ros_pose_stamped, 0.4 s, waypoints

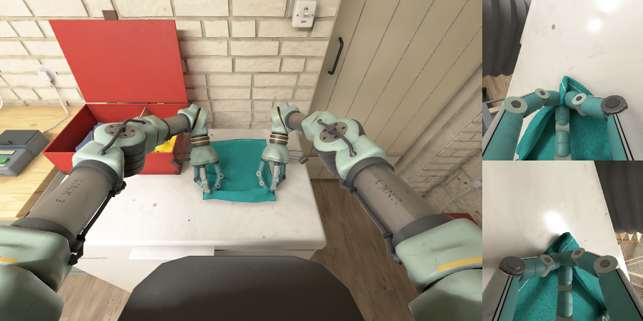R 496 -96 24, -66 16 -74, -30 84 45, 2, tips 0 -9 143, 7 -1 142, -7 8 143. L 485 104 25, -65 -16 -74, 30 84 -45, 5, tips 0 11 143, 9 -6 144, -9 -5 143. Base. Head 0 48. Camera 107 0 601, 66 0 -75, 0 -100 0
right_pose: {position: {x: 0.4963, y: -0.0960, z: 0.0240}, orientation: {x: 0.226, y: -0.905, z: -0.167, w: 0.321}}
right_gripper: {position: 0.0015}
right_thumb: {thumb_x: 0.0000, thumb_y: -0.0088, thumb_z: 0.1426}
right_index: {index_x: 0.0074, index_y: -0.0015, index_z: 0.1415}
right_middle: {middle_x: -0.0065, middle_y: 0.0075, middle_z: 0.1430}
left_pose: {position: {x: 0.4854, y: 0.1037, z: 0.0248}, orientation: {x: -0.227, y: -0.904, z: 0.170, w: 0.320}}
left_gripper: {position: 0.0050}
left_thumb: {thumb_x: 0.0000, thumb_y: 0.0105, thumb_z: 0.1432}
left_index: {index_x: 0.0093, index_y: -0.0056, index_z: 0.1440}
left_middle: {middle_x: -0.0088, middle_y: -0.0052, middle_z: 0.1434}
base: {forward: 0.0000, left: 0.0000, turn_left: 0.000}
head: {pan: 0.001, tilt: 0.839}

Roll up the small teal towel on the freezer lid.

right_pose: {position: {x: 0.4964, y: -0.0961, z: 0.0241}, orientation: {x: 0.227, y: -0.905, z: -0.167, w: 0.319}}
right_gripper: {position: 0.0144}
right_thumb: {thumb_x: 0.0000, thumb_y: 0.0077, thumb_z: 0.1318}
right_index: {index_x: -0.0156, index_y: -0.0087, index_z: 0.1248}
right_middle: {middle_x: 0.0161, middle_y: -0.0094, middle_z: 0.1233}
left_pose: {position: {x: 0.4858, y: 0.1046, z: 0.0260}, orientation: {x: -0.228, y: -0.904, z: 0.170, w: 0.319}}
left_gripper: {position: 0.0044}
left_thumb: {thumb_x: 0.0000, thumb_y: -0.0005, thumb_z: 0.1363}
left_index: {index_x: -0.0087, index_y: 0.0044, index_z: 0.1310}
left_middle: {middle_x: 0.0082, middle_y: 0.0048, middle_z: 0.1314}
base: {forward: 0.0000, left: -0.0001, turn_left: 0.000}
